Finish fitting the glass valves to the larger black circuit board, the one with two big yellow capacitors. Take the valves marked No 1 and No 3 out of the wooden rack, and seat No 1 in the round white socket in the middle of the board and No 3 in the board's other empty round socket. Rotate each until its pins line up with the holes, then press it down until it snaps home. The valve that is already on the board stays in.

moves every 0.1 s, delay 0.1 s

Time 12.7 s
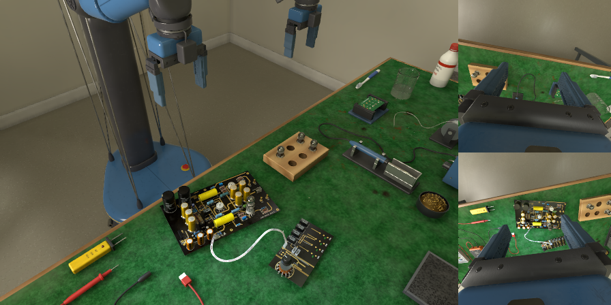C541 R472592404500600500575500566094e417558456 L552611495500600500575500566094e490569542

hold
R495497497498500499500 L498502495499500499500
R487492491496500496500 L495505487498501498500
R480487485494500494500 L490509476496501497500
R476485481493500493500 L486513467494501496500
R474484481492500493500 L484516461493502494500
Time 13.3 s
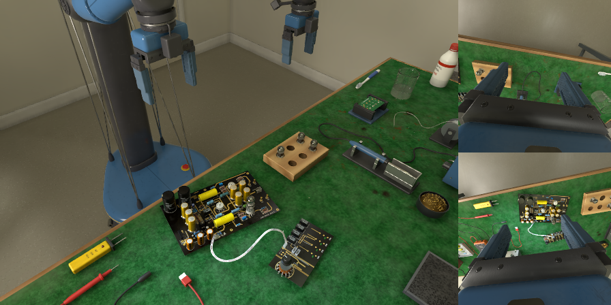C541 R466587399506600493575500566094e413561457 L550615487503600495576500566094e488569541

R474484481492500493500 L483517457493502493500
R475484481492500493500 L482518455492502494500
R476484481492500493500 L483518455492502494500
R479485483492500494500 L483518455492501493500
R483488487494500495500 L483518454492502493500
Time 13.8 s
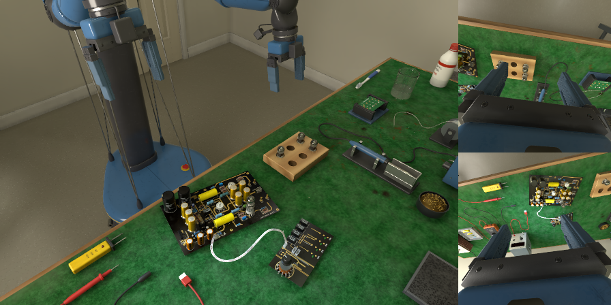C541 R452579389520595478575500566094e403565457 L540625463515597482578500563094e481570537

R489493492496500497500 L482517454491502494500
R495498496 L483517454491502494500
R500499499 L484516458492502494500
L486514463493502494500
L489511472495501496500
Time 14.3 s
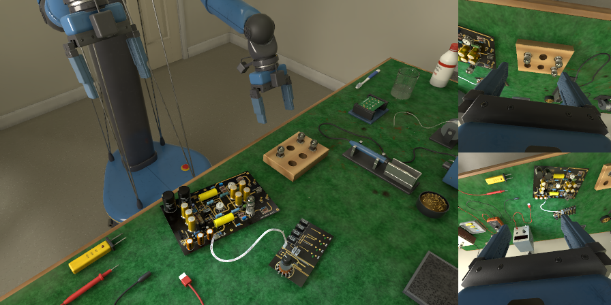C541 R448576386523593473575500567094e399567457 L530634439524591467580500560094e478567528

R500500501 L493506480496501497500
L496503489
hold
hold
hold
L500500500
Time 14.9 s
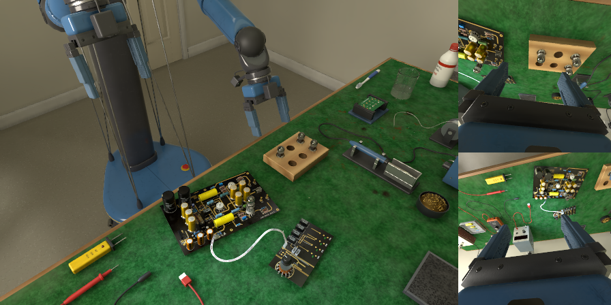C541 R448576386523593473575501566094e399567457 L527637432527589463581500559094e477565523

hold
R500501500
R500503500 L500499500
R499504500e500506500 Le499507502
R500506500e500509499 Le498511503
R500508500e500510499 Le498512503
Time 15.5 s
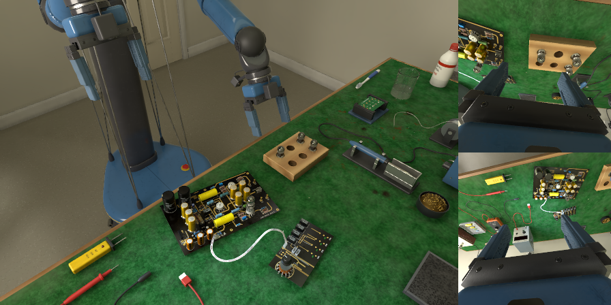C541 R448577386523593473575501566094e399568457 L527637432527589463581500559094e477566523

R500509500e500510500 Le498512503
R500511501e500512500 L500499500e498514503
R500513501e500514500 Le498515502
R500515500e500515500 Le499517502
R500516500e500516500 Le499518502
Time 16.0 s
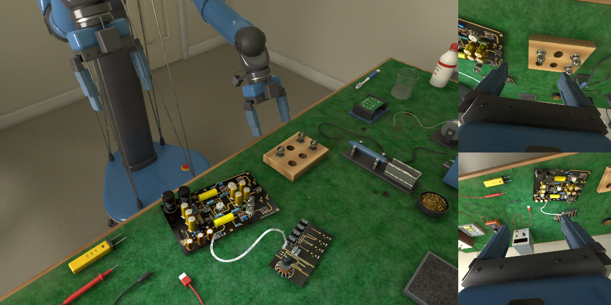C541 R448584386523593473575501566094e399574457 L527637432527589463581500559094e476573525

R500517500e500518500 Le499519502
R500518500e500519500 Le499520501
R499519500e500520500 Le499521501
R499520500e500520500 Le500521500
R500521501e499521500 Le500520500
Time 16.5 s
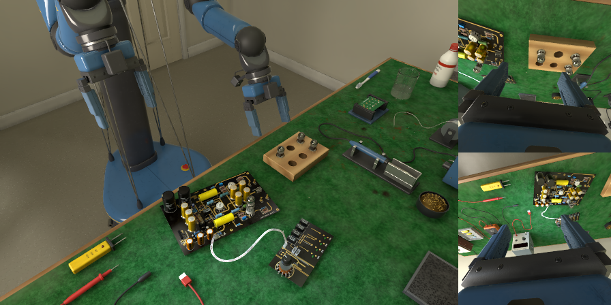C541 R448594386523593473575501566094e399584457 L527637432527589463581500559094e476584526

R500521501e499521501 Le500520499
R500521500e499521500 L500499500e500520499
R500521500e499521500 Le501519498
R500522500e499521501 Le501519498
R500522500e499521501 Le501519497
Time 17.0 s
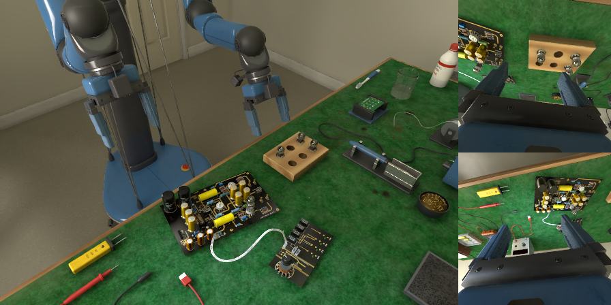C541 R448606386523593473575501566094e399596457 L527637432527589463581500559094e476595525

R500521500e499521500 Le501518497
R500521500e499520500 Le502518496
R500520500e500520500 Le502517496
R500519500e500520500 L500500500e502517496
R500518500e500520499 Le502517496
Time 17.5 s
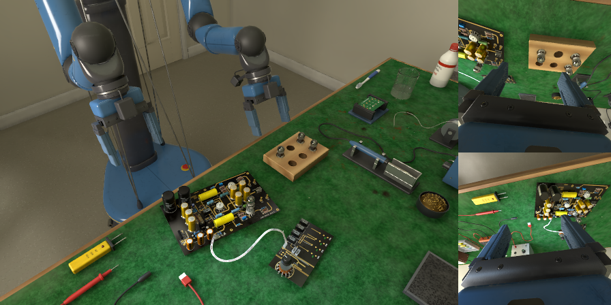C541 R448618386523593473575501566094e399608458 L527637432527589463581500559094e477605523

R500517501e500520499 Le502517495
R500516501e501519498 Le502517495
R500514500e500517499 Le502515495
R500513500e500514499 Le502512496
R500512500e499512500 L500500500e501509497
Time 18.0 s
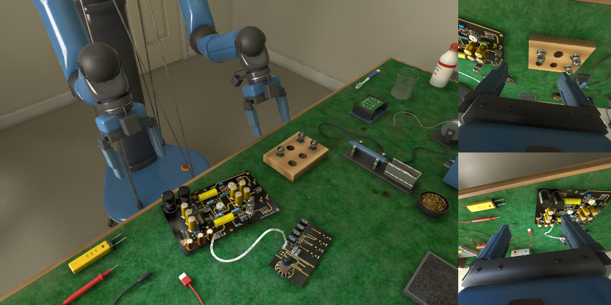C541 R448628386523593473575501566094e399618457 L527637432527589463581500559094e478614521

R499510501e499510500 Le501508497
R499508501e499509500 Le501507498
R500507500e499507500
R500505500e500504500 L500501500
R500503500e499503500
